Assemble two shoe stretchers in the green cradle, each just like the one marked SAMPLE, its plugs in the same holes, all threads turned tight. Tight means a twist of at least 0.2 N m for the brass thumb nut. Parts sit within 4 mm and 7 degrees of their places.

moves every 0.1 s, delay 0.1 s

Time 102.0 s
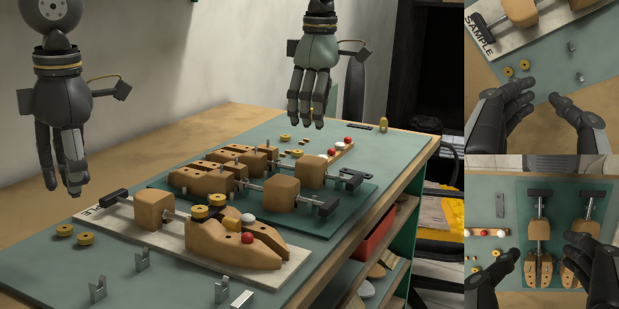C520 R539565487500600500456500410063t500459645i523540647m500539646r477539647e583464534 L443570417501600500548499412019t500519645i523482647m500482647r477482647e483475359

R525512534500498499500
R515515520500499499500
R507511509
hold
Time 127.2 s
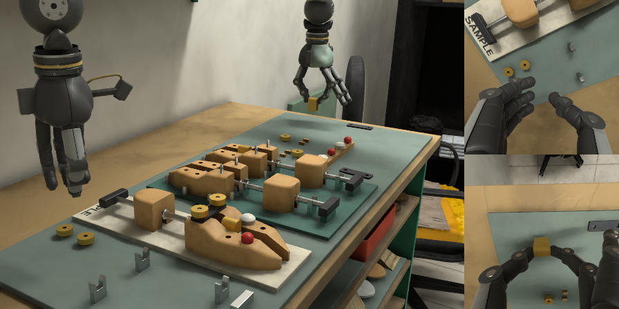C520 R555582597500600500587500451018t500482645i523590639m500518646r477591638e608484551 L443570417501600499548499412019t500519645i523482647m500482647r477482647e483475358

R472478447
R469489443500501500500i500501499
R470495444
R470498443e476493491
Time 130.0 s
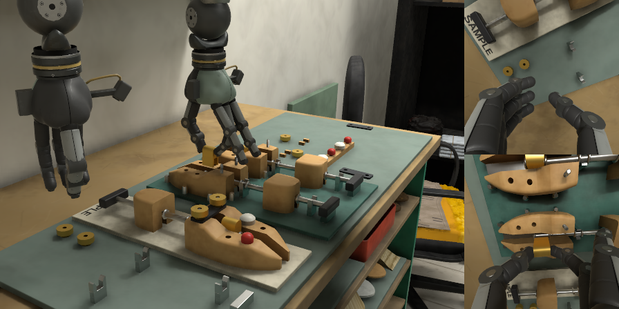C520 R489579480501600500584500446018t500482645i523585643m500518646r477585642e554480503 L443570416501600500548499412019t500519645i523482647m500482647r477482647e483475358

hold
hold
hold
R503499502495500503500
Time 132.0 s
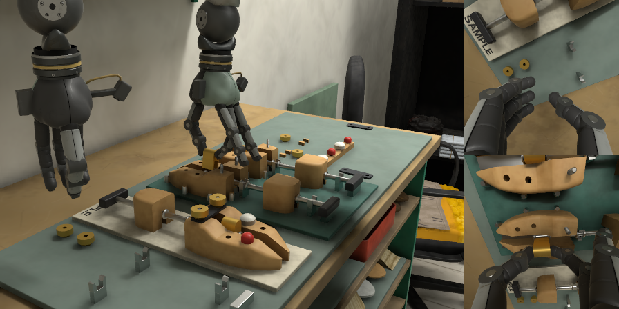C520 R489581481495599491584500446018t500482645i523585643m500518646r477585642e558482512 L443570417501600500548499412019t500519645i523482647m500482647r477482647e483475358

hold
hold
hold
hold
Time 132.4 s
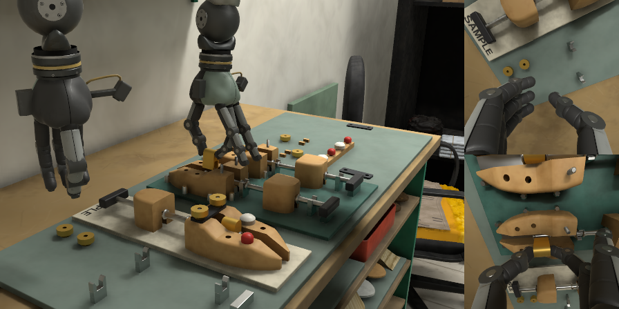C520 R489581480495599491584500446018t500482645i523585643m500518646r477585642e558482512 L443571417501600500548499412019t500519645i523482647m500482647r477482647e483475358

hold
R502496500
R502494500
R502495500
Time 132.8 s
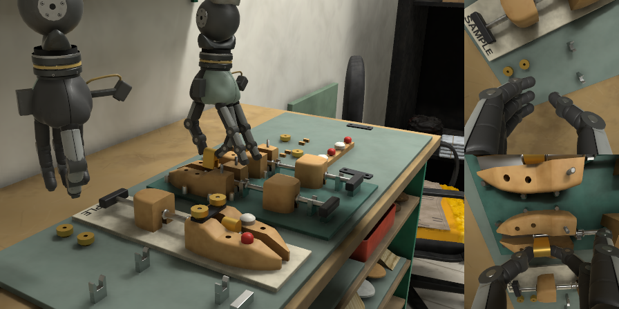C520 R489580480495599491584500446018t500482645i523585643m500518646r477585642e558482512 L443570417501600500548499412019t500519645i523482647m500482647r477482647e483475358

hold
hold
hold
R502499501500502499500
R502499501502505498500
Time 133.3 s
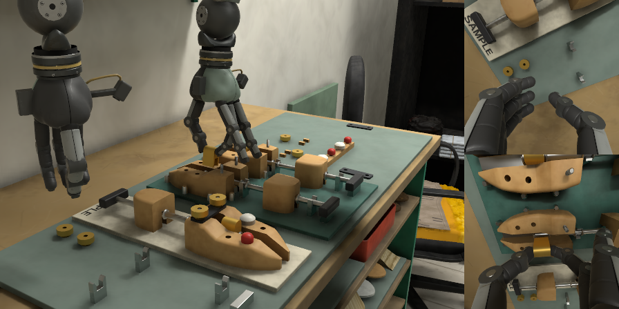C520 R489579480495599491584499446018t500482645i523585643m500518646r477585642e558481512 L443570417501600500548499412019t500519645i523482647m500482647r477482647e483475358

R502500500502505498500
R501502500
R502503500
R502502500
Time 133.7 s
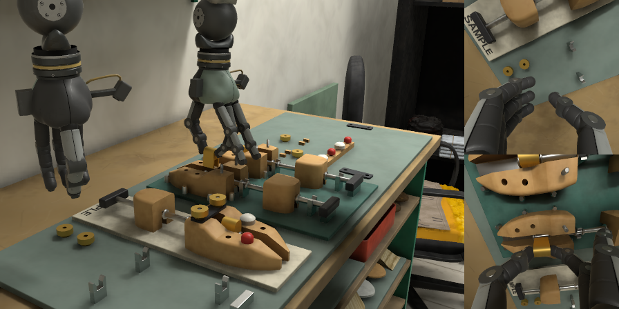C520 R489580480497600493581499442018t500482645i523585643m500518646r477585642e557482510 L443570416501600500548499412019t500519645i523482647m500482647r477482647e483475358

R502502500
R502504500
R502498500
hold
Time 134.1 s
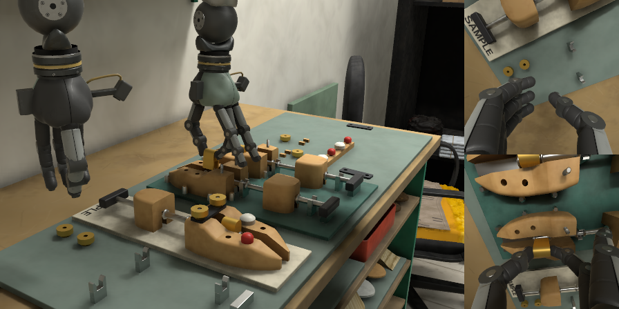C520 R489581481497600493581499442018t500482645i523585643m500518646r477585642e557482510 L443570417501600500548499412019t500519645i523482647m500482647r477482647e483475359

hold
hold
R502499500
hold
hold
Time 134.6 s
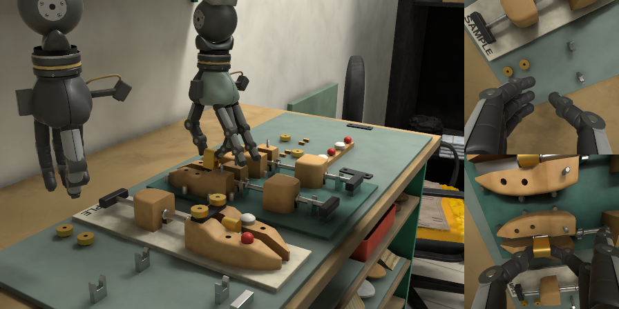C520 R489581480497600493581499442018t500482645i523585643m500518646r477585642e557482510 L443570417501600500548499412019t500519645i523482647m500482647r477482647e483475358

R502497500
R502494500
hold
hold
hold
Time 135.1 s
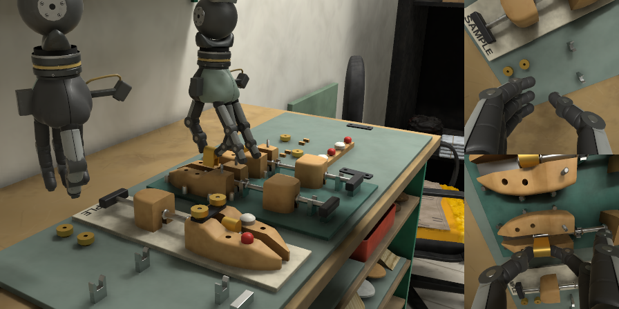C520 R489579480497600493581499442018t500482645i523585643m500518646r477585642e557481510 L443570417501600500548499412019t500519645i523482647m500482647r477482647e483475358

hold
R502499500500502499500
R502499500500504499500
R501500501500503500500
R501501501
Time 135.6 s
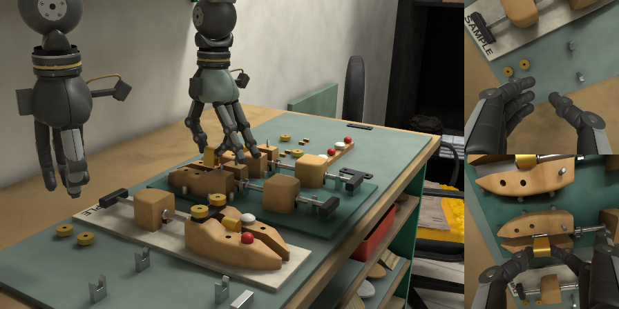C520 R489580480498600493579498439018t500482645i523585643m500518646r477585642e557482510 L443570417501600500548499412019t500519645i523482647m500482647r477482647e483475358

R502502501
R502503500
R502504500
R502504500
